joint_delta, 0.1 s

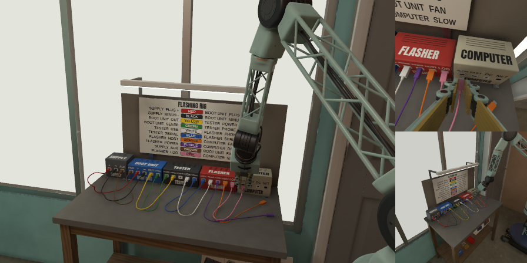R joints 56 47 122 45 -27 -13, 383 -727 74, 0 -57 -82, -100 1 0, 16. Torso joints 149. Camera 386 554 694, 16 -94 -28, -98 -18 4

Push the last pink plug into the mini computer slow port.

R501501496504503494484
